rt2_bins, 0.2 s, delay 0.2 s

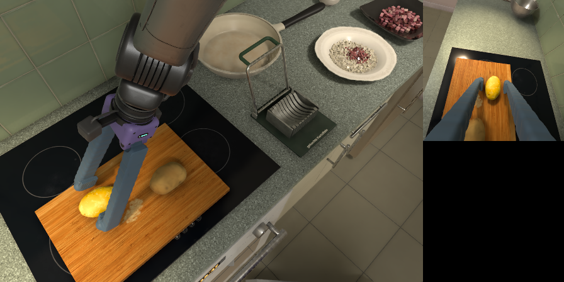R 696 -269 62, 44 17 -88, 63 -76 17, 78. Camera 416 -37 701, 5 -53 -85, -100 -6 -2

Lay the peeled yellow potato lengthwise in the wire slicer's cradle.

0 128 127 128 127 127 128 182
